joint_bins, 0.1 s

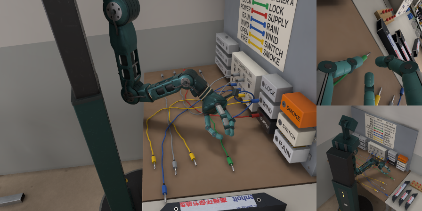R joints 40 -9 124 -5 -63 102, 312 -337 85, -6 -85 -52, -94 -13 33, 27, tips 0 -22 152, 19 11 152, -19 11 152. Torso joints 677. Base. Camera -55 -872 605, 21 83 -52, 94 -31 -11

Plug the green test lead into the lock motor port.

127 128 123 125 129 128 47 128 128 128 128 128 128 128 128 128 128 128 128 128
